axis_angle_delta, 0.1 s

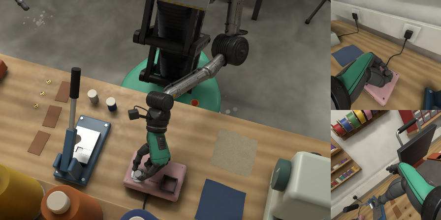R 458 -343 1215, 70 65 -28, 70 -70 14, 96, tips 15 -12 123, 21 106 124, 4 106 125, -13 107 122, -28 104 102. L 696 108 933, 53 -43 -73, -64 -77 -1, 8, tips 17 -31 124, 16 -63 126, 6 -45 66, -10 -42 59, -22 -40 54. Camera 989 303 2017, -42 -15 -89, -30 95 -2

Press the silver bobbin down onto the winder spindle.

right position: 0.0 0.0 0.0
left position: 0.1 0.0 -0.1; gripper: 1.1; thumb: 0.0 0.2 0.0; index: 0.0 -0.2 0.0; middle: 0.0 0.0 0.0; ring: 0.0 0.1 0.0; little: 0.0 0.0 0.0
